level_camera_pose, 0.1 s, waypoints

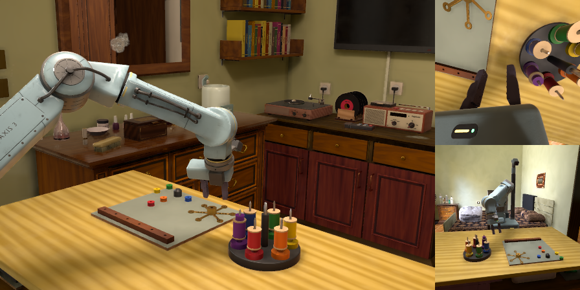R 17 397 1078, 10 94 33, 97 -1 -26, 37. Base. Camera 527, 0 25 97, 100 -1 0
R504599520510594533597499474037 B500500500

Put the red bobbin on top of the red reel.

R492604534510594533596499471037
